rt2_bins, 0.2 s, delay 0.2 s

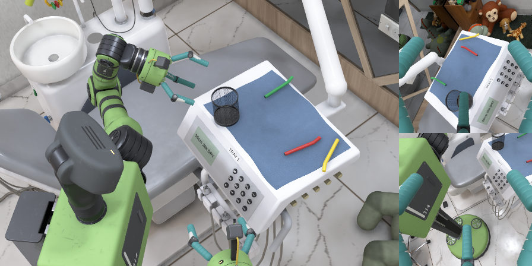R 330 -54 1421, -39 84 -37, 82 50 28, 102. L 231 373 1372, 89 -5 -45, -7 -100 -4, 102. Camera 478 -560 2446, -17 58 -80, 98 14 -10

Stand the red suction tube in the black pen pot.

0 128 128 128 128 128 128 0 142 144 126 132 131 132 95
